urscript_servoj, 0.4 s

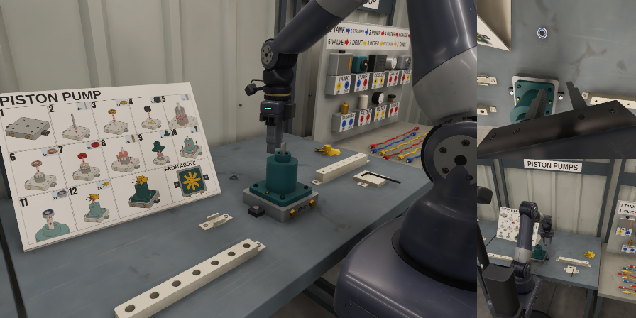R joints 7 31 92 0 57 150, 482 -49 115, -1 0 -100, 40 -92 0, 42. Torso joints 524. Base. Camera -19 519 352, 70 -62 -34, -66 -75 1
servoj([0.1168, 0.5381, 1.6097, 0.0005, 1.0019, 2.6170])
rq_move(157)
set_torso([0.524])
set_base([0.000, 0.000, 0.0000])

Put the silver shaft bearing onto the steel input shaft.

servoj([0.0222, 0.7897, 1.3385, 0.0043, 1.0141, 2.4753])
set_base([0.000, 0.000, -0.0002])
